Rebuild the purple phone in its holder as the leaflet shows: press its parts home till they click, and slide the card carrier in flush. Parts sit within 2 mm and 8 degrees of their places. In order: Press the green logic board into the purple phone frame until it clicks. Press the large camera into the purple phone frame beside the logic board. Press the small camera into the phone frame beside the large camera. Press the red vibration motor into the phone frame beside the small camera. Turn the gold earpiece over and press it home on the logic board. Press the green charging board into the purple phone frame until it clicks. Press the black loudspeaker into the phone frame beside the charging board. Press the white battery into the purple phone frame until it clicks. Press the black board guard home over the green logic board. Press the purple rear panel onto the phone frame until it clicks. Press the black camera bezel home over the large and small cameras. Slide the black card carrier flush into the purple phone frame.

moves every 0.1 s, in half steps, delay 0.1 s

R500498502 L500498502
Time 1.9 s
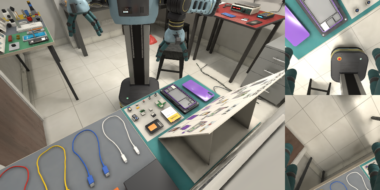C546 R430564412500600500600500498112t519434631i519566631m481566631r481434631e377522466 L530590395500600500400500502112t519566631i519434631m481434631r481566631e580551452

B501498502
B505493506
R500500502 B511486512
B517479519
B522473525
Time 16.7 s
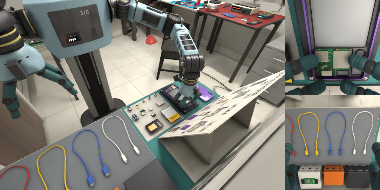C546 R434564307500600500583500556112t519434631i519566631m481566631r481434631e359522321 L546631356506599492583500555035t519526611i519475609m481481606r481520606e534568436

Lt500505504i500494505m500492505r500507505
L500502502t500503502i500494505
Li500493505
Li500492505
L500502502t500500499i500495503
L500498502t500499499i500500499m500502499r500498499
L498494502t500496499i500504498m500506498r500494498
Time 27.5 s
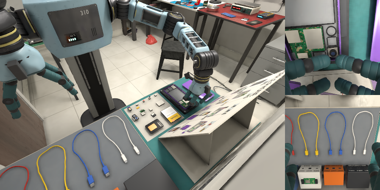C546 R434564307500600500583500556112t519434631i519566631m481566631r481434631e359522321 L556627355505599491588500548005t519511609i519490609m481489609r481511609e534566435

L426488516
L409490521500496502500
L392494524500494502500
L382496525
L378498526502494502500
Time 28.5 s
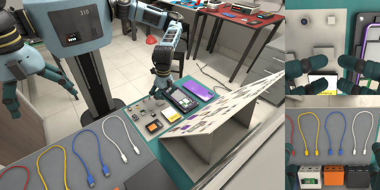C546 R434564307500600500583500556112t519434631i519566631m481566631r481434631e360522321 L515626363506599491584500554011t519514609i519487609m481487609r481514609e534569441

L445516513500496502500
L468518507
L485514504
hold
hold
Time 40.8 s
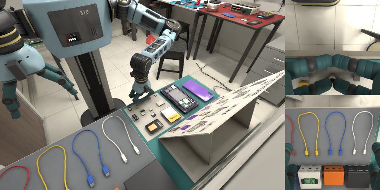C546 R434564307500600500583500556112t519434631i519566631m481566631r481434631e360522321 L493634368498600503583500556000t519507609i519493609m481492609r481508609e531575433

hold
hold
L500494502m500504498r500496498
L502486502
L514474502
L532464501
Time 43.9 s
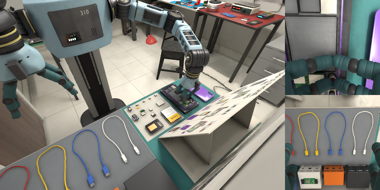C546 R434564307500600500583500556112t519434631i519566631m481566631r481434631e359522321 L548631369498600503583500555000t519506609i519493609m481492610r481508610e535567443

L498502500t500499499
Lt500500499i500501500m500502498r500497498
Lt500503500i500498500m500499499r500500499
Lt500504500i500497500m500498499r500502499
Li500497500m500497499
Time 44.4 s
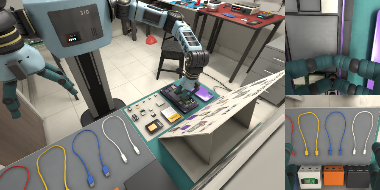C546 R434564307500600500583500556112t519434631i519566631m481566631r481434631e359522321 L548631369498600503583500555001t519509609i519492609m481492609r481509609e535567442

hold
Lm500499500
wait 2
L499494504506500503500
L497488504509500506500
L497490506515500509500
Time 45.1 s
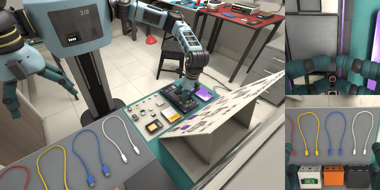C546 R434564307500600500583500556112t519434631i519566631m481566631r481434631e359522321 L548631369497600505583500555004t519510609i519490609m481490609r481510609e535567441

L495494505516500511500
L495498505513500508500
hold
hold
hold
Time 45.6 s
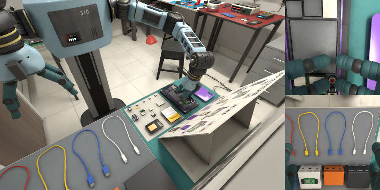C546 R434564307500600500583500556112t519434631i519566631m481566631r481434631e359522321 L547630370491599513583500555004t519510609i519490609m481490609r481510609e534567437

Lt500495500i500505500m500505500r500495500
hold
Li500505500m500505500r500495500
Lt500499500i500502499m500502499r500498499
Lt500498499i500503498m500503498r500497498
L498502502
L498506502
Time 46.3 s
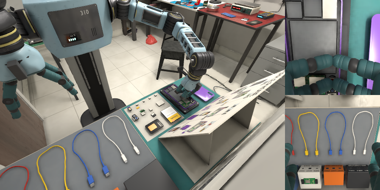C546 R434564307500600500583500556112t519434631i519566631m481566631r481434631e359522321 L547630370491599513583500555000t519506609i519493609m481493609r481506609e534567437

L498512502
L498516502
L499522504
L499526504
L499524504t500499499m500501500r500498500
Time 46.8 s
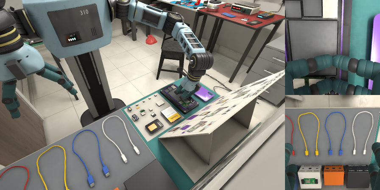C546 R433564307500600500583500556112t519434631i519566631m481566631r481434631e360522321 L547632370492599512583500555000t519506609i519493609m481494607r481506607e534567437

L499520504r500499501
L500510502i500502498
L500500502m500501502
L500488502
L500480502t500499499m500500502r500500502
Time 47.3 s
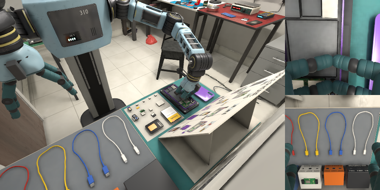C546 R434564307500600500583500556112t519434631i519566631m481566631r481434631e360522321 L547632370492599512583500555000t519506609i519493609m481494606r481506606e534568438

L500480502
hold
hold
Lr500499499
Lm500502499
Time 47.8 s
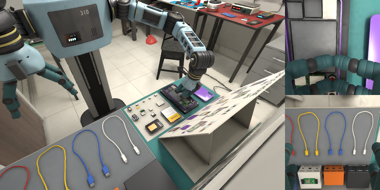C546 R434564307500600500583500556112t519434631i519566631m481566631r481434631e359522321 L547629370491599513583500555000t519506609i519493609m481493608r481507608e534567438

Lr500498499
L496496501t500500499
L490488500
L478482498498500498500
L459480493496500497500i500501499e503490505
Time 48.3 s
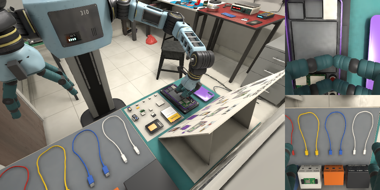C546 R434564307500600500583500556112t519434631i519566631m481566631r481434631e359522321 L547628370491599513583500555000t519507608i519494609m481493608r481507608e535566438

L437482489494498497500m500501500r500499500
L413486485494498497500t500503500i500497499m500497500r500503500
L397488483494498497500t500507501i500493501m500493501r500507501
L386492481494498497500t500507501i500492501m500493501r500507501
L378494479494496497500
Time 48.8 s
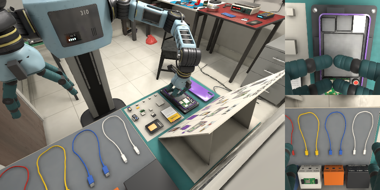C546 R434564307500600500583500556112t519434631i519566631m481566631r481434631e359522321 L531625367494599509583499556005t519511609i519490609m481490609r481510609e535566438

L376498479494496497500i500497500
L373500481494498497500
L375504481492498497500t500499500i500501500
L377508481i500501500
L384510480492498499500
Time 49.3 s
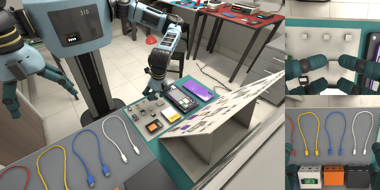C546 R434564307500600500583500556112t519434631i519566631m481566631r481434631e360522321 L505625362498600505581499558012t519514609i519486609m481486609r481514609e532570431

L395516482494498497500
L413520485494498497500
L437524491494498497500
L462524496
L482520499
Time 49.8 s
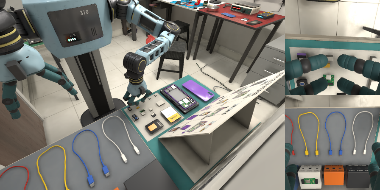C546 R434564307500600500583500556112t519434631i519566631m481566631r481434631e360522321 L486630359500600501581499559011t519513609i519486609m481486609r481514609e527575423

hold
hold
hold
hold
L500508502
L500518502
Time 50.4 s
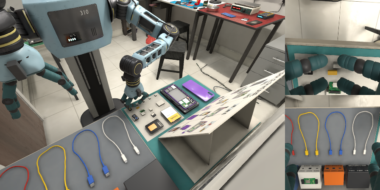C546 R434564307500600500583500556112t519434631i519566631m481566631r481434631e359522321 L485632358500600500580500559011t519513609i519486609m481486609r481514609e526576423

L500522502
L500520502
L500516500
L500512500
hold
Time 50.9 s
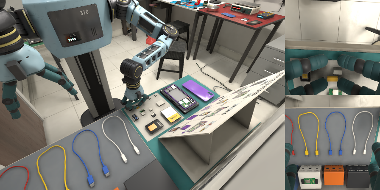C546 R434564307500600500583500556112t519434631i519566631m481566631r481434631e359522321 L485636358500600501581500559011t519513609i519486609m481486609r481514609e526577423

hold
hold
Lt500495500i500505500m500505500r500495500
hold
Lt500495500i500505500m500505500r500495500
Lt500495500i500505500m500500499r500500499
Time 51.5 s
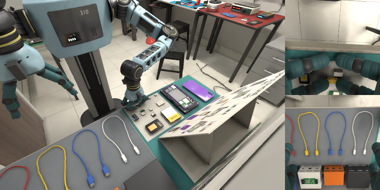C546 R434564307500600500583500556112t519434631i519566631m481566631r481434631e359522321 L485636358500600500580500559003t519509609i519490609m481489610r481511610e526577423

Lt500495500i500505500m500500499r500500499
L500502502t500499499i500502499m500503498r500497498
Lt500499498i500502498m500505498r500495498
hold
Li500502498m500505498
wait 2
L500494502
L500488502
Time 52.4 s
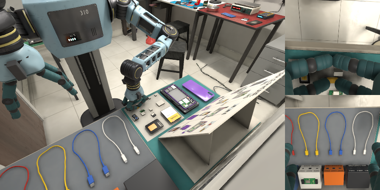C546 R434564307500600500583500556112t519434631i519566631m481566631r481434631e359522321 L485636358500600500580500559000t519506609i519493609m481489610r481511610e526577423

L500480502
L500476502502504502500
L504468503509522506500
L510464502518542511500
L518464501528558513500
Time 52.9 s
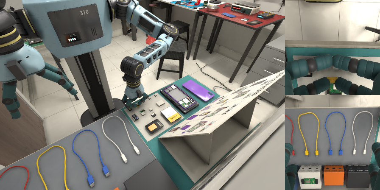C546 R434564307500600500583500556112t519434631i519566631m481566631r481434631e359522321 L486631359498600505586500551000t519506609i519493609m481489610r481511610e526575422

L522468502536568514500
L528472503539572511500e481466442
L530476503541574509500e480450438
L534482504540574503500e477432431
L536484502541574499500e471426432
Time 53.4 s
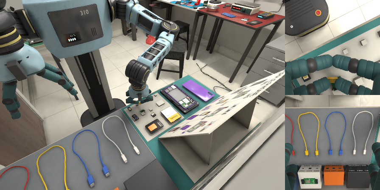C546 R434564307500600500583500556112t519434631i519566631m481566631r481434631e359522321 L491625360500594534600500501000t519506609i519493609m481489610r481511610e523567411

L538486502540574493500e463426433
L538488502538574488500t500500499e453430431
L538492502537574484500e448430438
L540494503536574480500e445440444
L540494503533574475500i500501499e449452455
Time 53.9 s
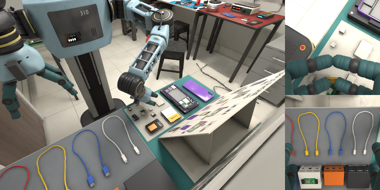C546 R434564307500600500583500556112t519434631i519566631m481566631r481434631e359522321 L500623360531580551586500448000t519507608i519494608m481489610r481511610e514552397

L540496505531574473500t500499500
L538498504527576470500
L536500504524576467500
L535502506520576465500t500498499i500502499
L534504506517576462500
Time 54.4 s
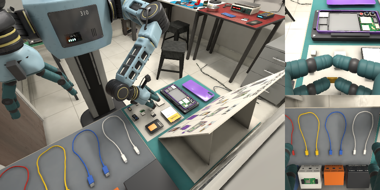C546 R434564307500600500583500556112t519434631i519566631m481566631r481434631e360522321 L510623360572559537546500411000t519507609i519493608m481489610r481511610e507547392

L534506506513574462500
L532508505509574461500e487498492
L530510505503574460500e491498494
L524512504500572462500e487506492
L515514505497558469500t500499499i500501499e493514495
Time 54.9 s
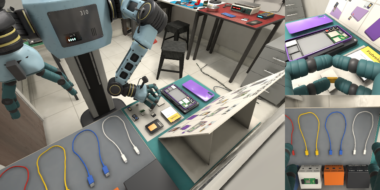C546 R434564307500600500583500556112t519434631i519566631m481566631r481434631e359522321 L517624360594533493493500400000t519506608i519493609m481489610r481511610e504545390

L508514503497542479500e504522501
L503512505496526487500e513530508
L501510504497514493500e513528508
L502504502499508496500e513516508
hold
